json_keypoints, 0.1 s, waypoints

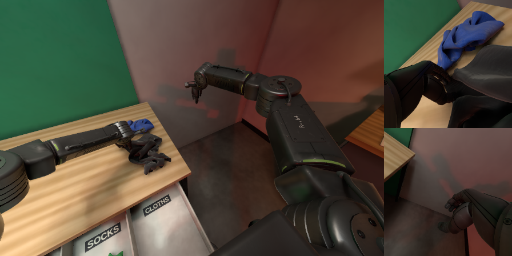R 707 -326 312, 0 0 -100, 98 -21 0, 35, tips 12 16 104, 17 63 105, 3 63 106, -10 64 102, -23 66 92. L 655 79 164, 0 0 -100, -93 -36 0, 27, tips 13 -20 104, 18 -59 105, 3 -59 105, -11 -59 102, -23 -62 92. Base. Head -25 42. Camera 131 -36 681, 67 -31 -67, -42 -91 0
{"right": {"points": [706.6, -325.9, 432.0, 679.6, -320.3, 312.1, 733.6, -331.6, 312.0], "thumb": [12.4, 15.5, 104.3], "index": [17.4, 63.2, 105.0], "middle": [3.3, 63.3, 105.5], "ring": [-10.2, 63.6, 101.8], "little": [-23.5, 65.9, 91.5]}, "left": {"points": [655.1, 79.4, 284.2, 632.7, 71.0, 164.3, 676.6, 87.7, 164.1], "thumb": [12.7, -19.6, 104.0], "index": [17.6, -58.8, 105.5], "middle": [3.3, -59.4, 105.2], "ring": [-10.5, -59.5, 102.3], "little": [-23.0, -61.6, 91.8]}, "base": [0.0, 0.0, 0.000], "head": [-0.435, 0.734]}

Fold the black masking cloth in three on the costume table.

{"right": {"points": [706.8, -325.4, 431.9, 680.3, -320.2, 311.9, 733.4, -330.7, 312.0], "thumb": [13.0, 15.1, 103.9], "index": [17.4, 63.4, 105.1], "middle": [3.3, 62.5, 104.6], "ring": [-10.2, 63.4, 101.7], "little": [-23.7, 65.8, 91.8]}, "left": {"points": [655.0, 79.4, 281.4, 636.2, 72.5, 161.5, 673.1, 86.4, 161.4], "thumb": [12.7, -23.6, 104.0], "index": [17.6, -53.8, 105.4], "middle": [3.3, -54.4, 105.1], "ring": [-10.5, -54.5, 102.3], "little": [-23.0, -56.6, 91.8]}, "base": [-0.2, 0.0, 0.000], "head": [-0.433, 0.735]}
